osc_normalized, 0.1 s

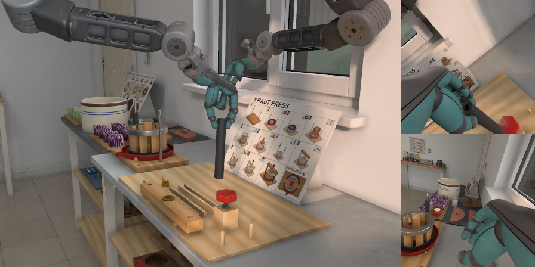R 399 -67 312, -3 45 -89, 87 45 20, 20, tips 15 29 124, 23 64 125, 6 64 126, -10 40 66. L -93 -107 271, 1 1 -100, -59 81 1, 13, tips 15 -32 124, 25 -61 125, 6 -59 125, -10 -43 56. Base. Camera -1045 -234 466, 96 18 -22, 18 -98 0

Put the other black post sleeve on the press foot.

[0.000, 0.000, 0.000, 0.000, 0.000, 0.000, 0.59, 0.000, 0.000, 0.000, 0.000, 0.000, 0.000, 0.000, 0.000, 0.000, 0.000, 0.000, 0.000, 0.146, 0.030, 0.029, -0.001, 0.001, -0.012, 0.99, 0.000, 0.000, 0.000, 0.000, 0.000, 0.000, 0.000, 0.000, 0.000, 0.000, 0.000, 0.000, 0.000, 0.000, 0.000]
